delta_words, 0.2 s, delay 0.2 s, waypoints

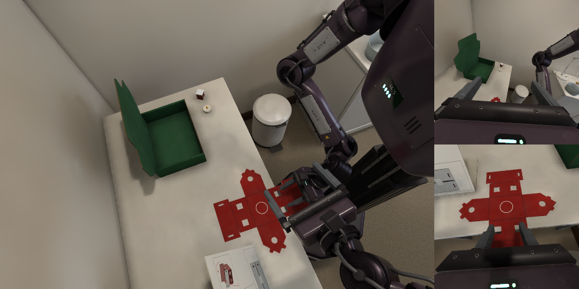R 169 922 232, -61 77 -20, -30 0 95, 54. L 115 538 164, -37 38 85, 88 -14 45, 110. Base. Camera 994, -8 90 44, 100 9 0

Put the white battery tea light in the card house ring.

R right 1 up 7 ccw 1 L right 0 tipaway 0 B500500500
